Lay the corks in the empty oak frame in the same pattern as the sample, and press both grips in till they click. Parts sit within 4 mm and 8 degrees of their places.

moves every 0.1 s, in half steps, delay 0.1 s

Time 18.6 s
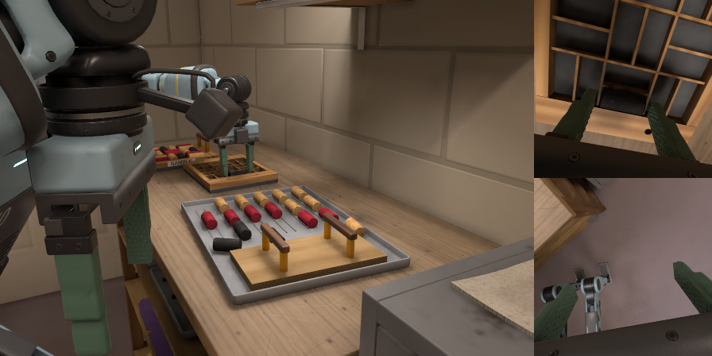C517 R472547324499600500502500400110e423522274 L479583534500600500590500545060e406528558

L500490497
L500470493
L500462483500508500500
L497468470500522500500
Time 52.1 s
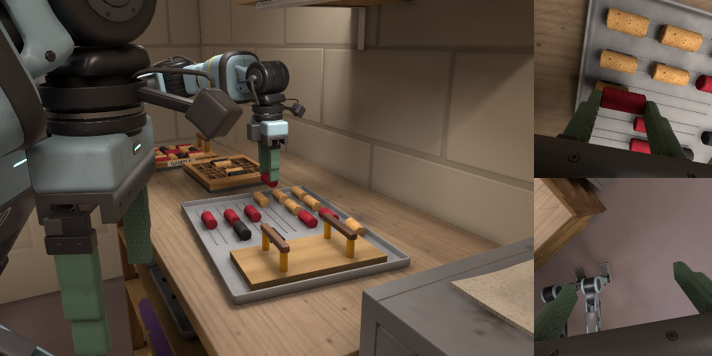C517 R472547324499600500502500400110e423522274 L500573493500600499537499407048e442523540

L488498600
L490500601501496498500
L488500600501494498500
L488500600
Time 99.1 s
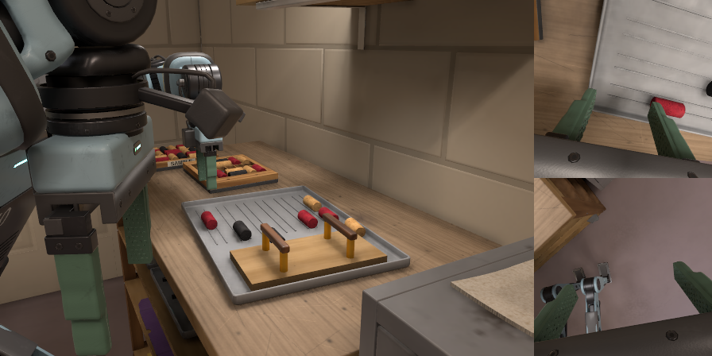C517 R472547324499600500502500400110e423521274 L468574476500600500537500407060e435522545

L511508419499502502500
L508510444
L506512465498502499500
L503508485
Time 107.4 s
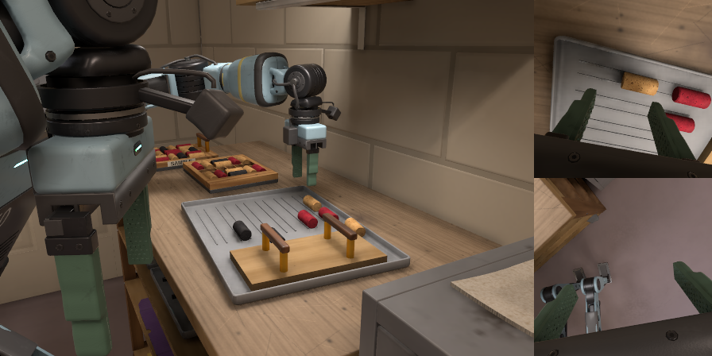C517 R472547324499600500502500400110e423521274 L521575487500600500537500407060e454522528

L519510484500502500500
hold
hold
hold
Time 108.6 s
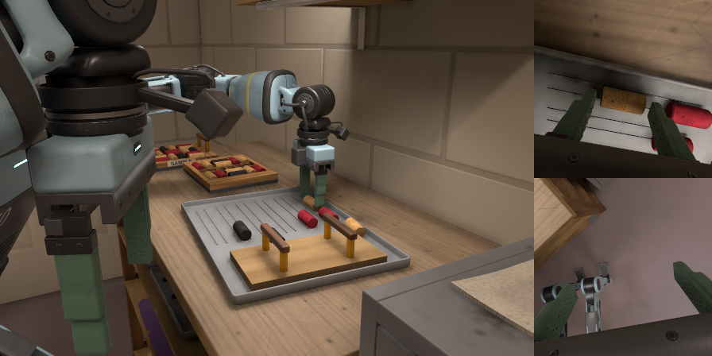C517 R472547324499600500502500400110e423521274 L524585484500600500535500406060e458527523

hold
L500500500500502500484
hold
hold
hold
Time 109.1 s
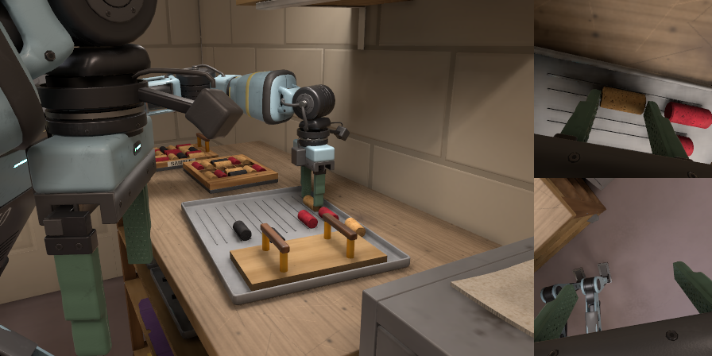C517 R472547324499600500502500400110e423521274 L524585484500600500534500406048e458527523

L500488500
L499466502
L492452514498492499500
L480452535500482500500
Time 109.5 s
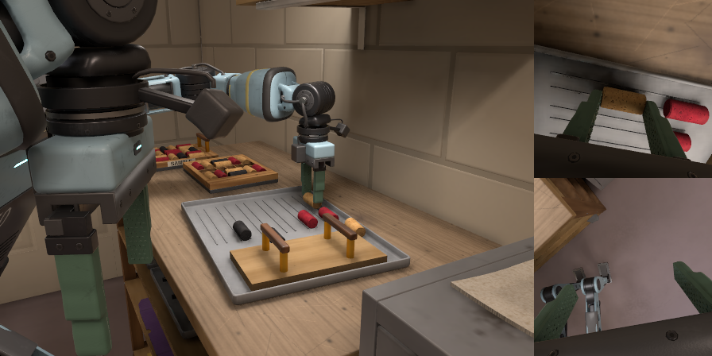C517 R472547324499600500502500400110e423521274 L524582484500600500534500406048e458526523

L474460550500472500500
L473474552500466500500e468484538
L472488549500462500500e468488538
L471494548500460500500
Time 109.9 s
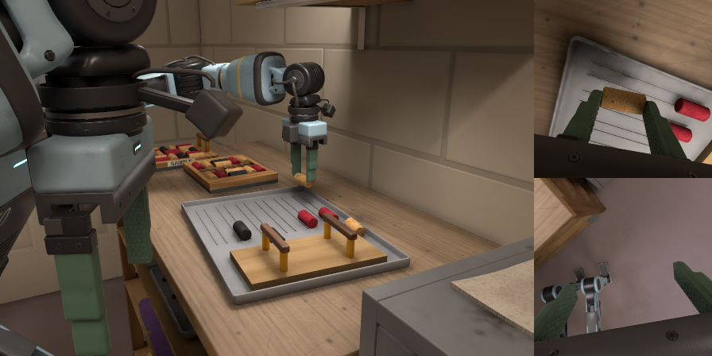C517 R472547325499600500502500400110e423521274 L519574494500600500551500414048e451522531

L472496549500462500500
L473496552500462500500
L471498551500462503500
L471500551500462503500
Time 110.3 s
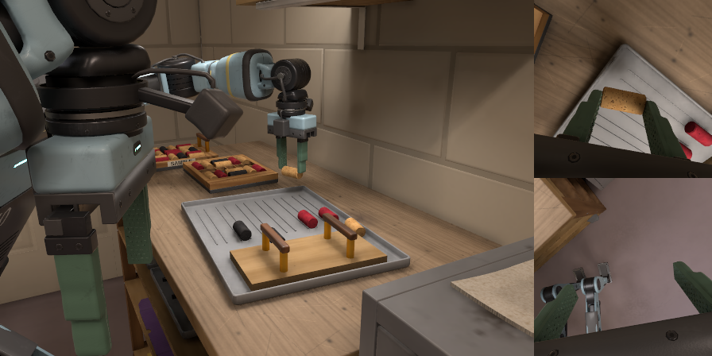C517 R472547324499600500502500400110e423521274 L512572506501600500577499436048e442522540

L471500551500462500500
L471500551500462500500
L472500549500462500500
L472500549500462500500
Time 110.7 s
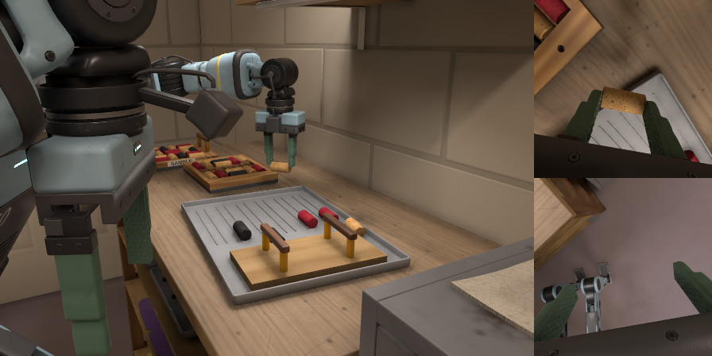C517 R472547324499600500502500400110e423521274 L506572517500600500592500460048e434523546

L471500551500462500500
L471498551500462500500e460498521
L472500549502462501500
L472500549502462501500
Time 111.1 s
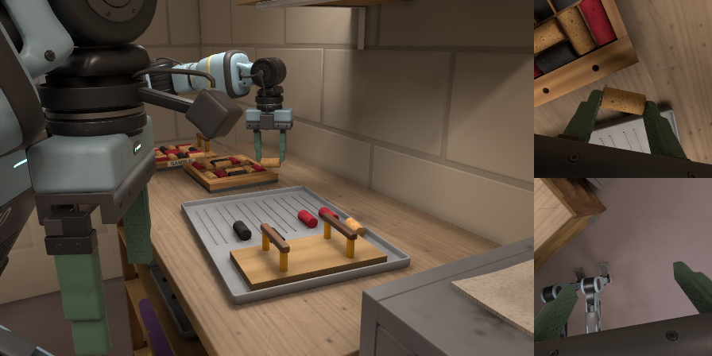C517 R472547324499600500502500400110e423521274 L500572528500600500599500488048e425524551

L471502551500462500500
L471500551500462500500
L473500552500460500500
L473502552500460500500
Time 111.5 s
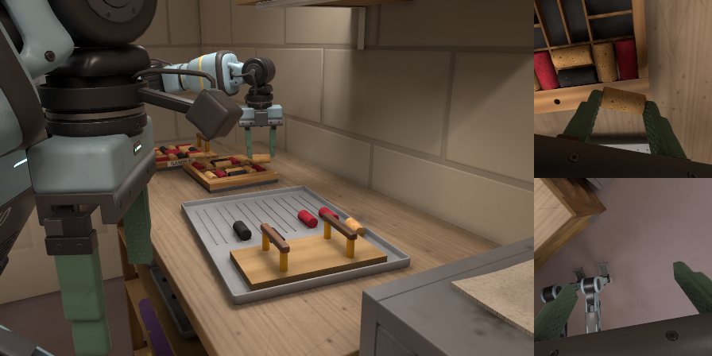C517 R472547324499600500502500400110e423521274 L494573537500600500599500513048e419525554

L472504549500464500500
L473506547500470500500
L477508540500478500500
L481510533
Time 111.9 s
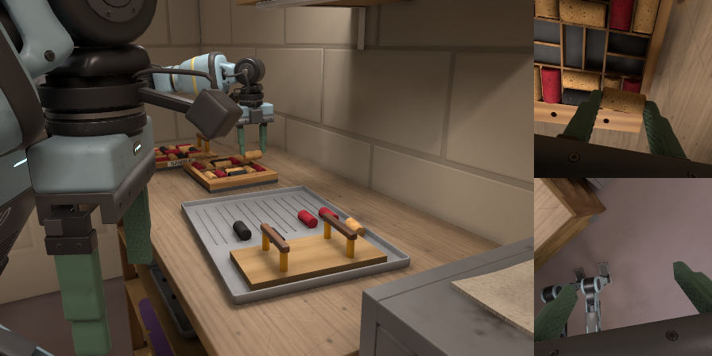C517 R472547324499600500502500400110e423521274 L488573549500600500591500542048e411528557

L488508521502498501500
hold
L499502502
hold
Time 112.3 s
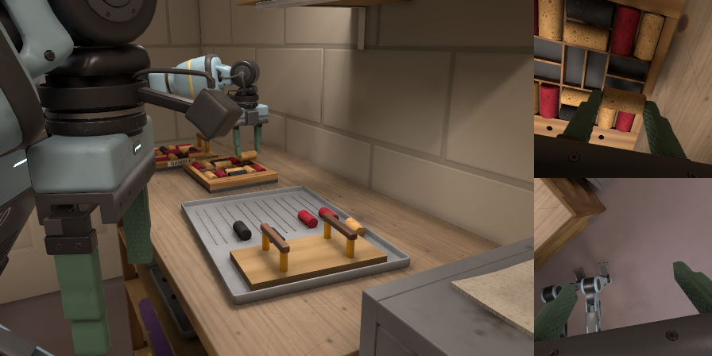C517 R472547324499600500502500400110e423521274 L486575552500600501590500544048e409528557

hold
L502510501
L502522501
L500530500
L500532500498498499500
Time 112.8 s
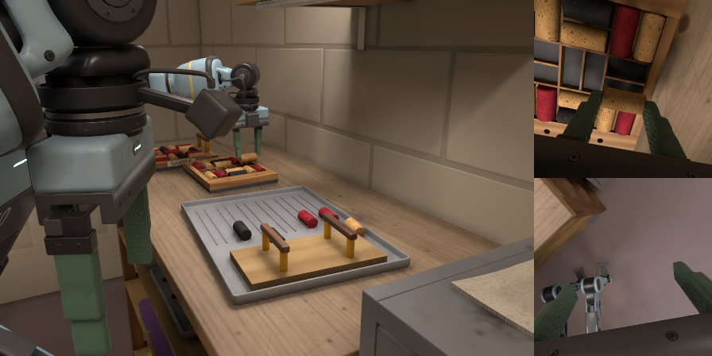C517 R472547324499600500502500400110e423521274 L486578553500600501590500544048e409529557

L500526500
L500518500
L500510500
hold
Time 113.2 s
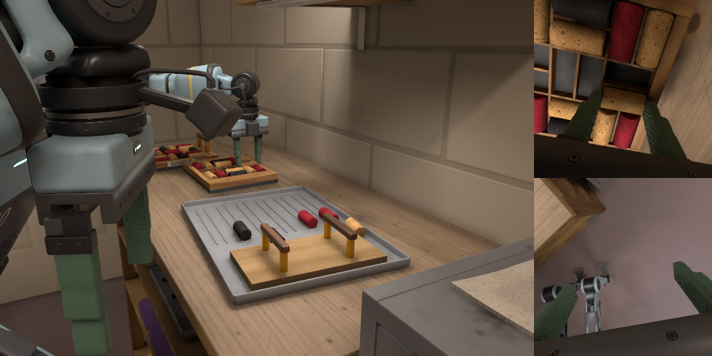C517 R472547324499600500502500400110e423521274 L486583553500600500589500545048e409530558

hold
hold
L500500500500500500512
hold
hold
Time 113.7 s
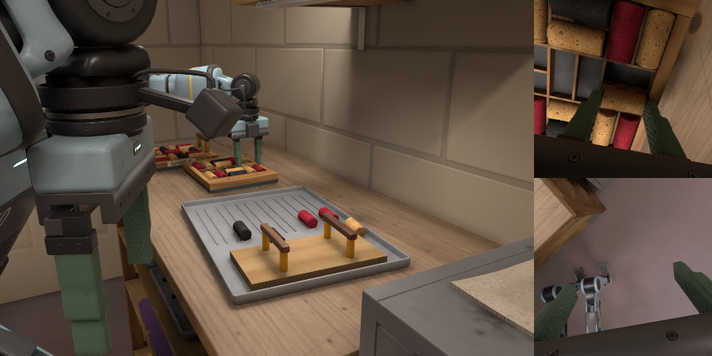C517 R472547324499600500502500400110e423521274 L486583553500600500589500545057e409530558

hold
L500488497
L500468493
L501458471500508500500
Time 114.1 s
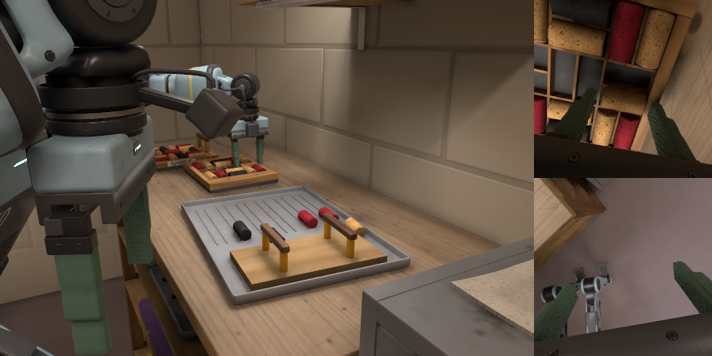C517 R472547324499600500502500400110e423521274 L486583553500600500589500545060e409530558

L502464442500520500500
Re500502500 L502474425500530500500e513484495
L501484422500536500500
L500492424500538500500
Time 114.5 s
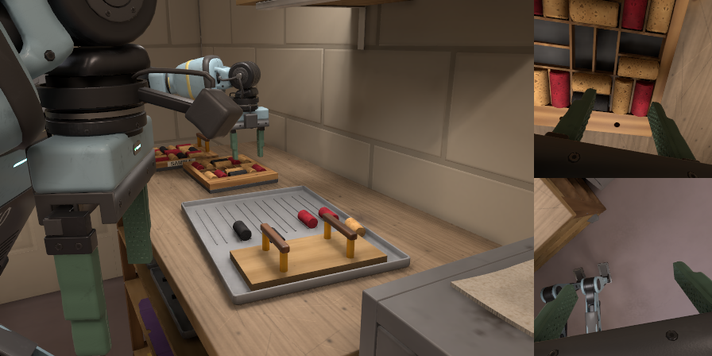C517 R472547324499600500502500400110e423521274 L486574540501600500596499529060e411527557

L500498424499538502500
L501498422499538502500
L501500422500538500500
L501502422500538500500
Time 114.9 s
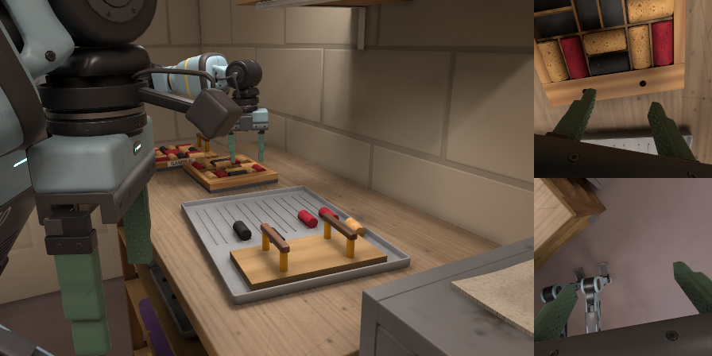C517 R472547324499600500502500400110e423521274 L486574523500600500600500501060e417526555

L500500424500538500500e533488484
L501500422498538499500e534482483
L501498422498538499500e538486481
L500498424499538502500
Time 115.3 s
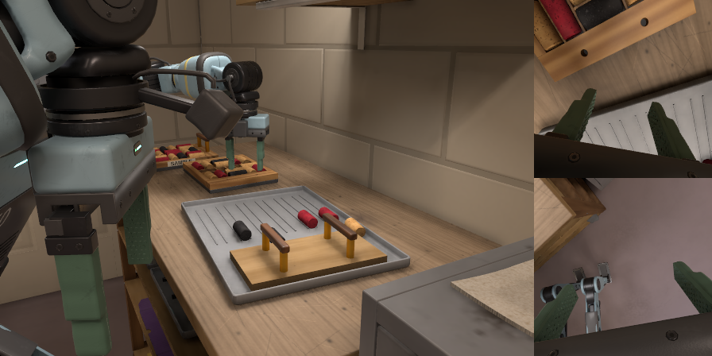C517 R472547324499600500502500400110e423522274 L486574509500600500597500475060e423524552

L500502424499538502500
L501502422500538500500
L501500422500538500500
L501500422500538500500e547486465
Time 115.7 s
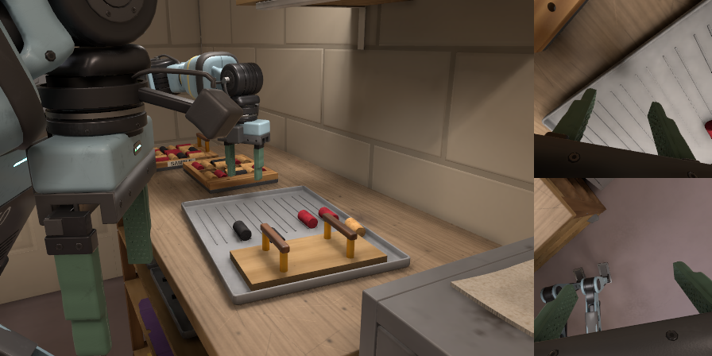C517 R472547324499600500502500400110e423521274 L487574490500600501584500446060e435522545

L500500424498538499500
L500498424498538499500
L500500424499536502500
L501502422499538502500
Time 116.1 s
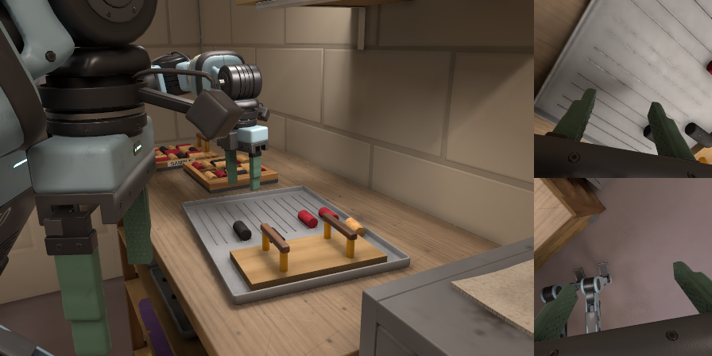C517 R472547324499600500502500400110e423521274 L487574475501600500568500426060e443520539

L501502422500538500500
L502502425498534499500e543492447
L501506430498528499500e538494451
L502510442500520500500e533498454
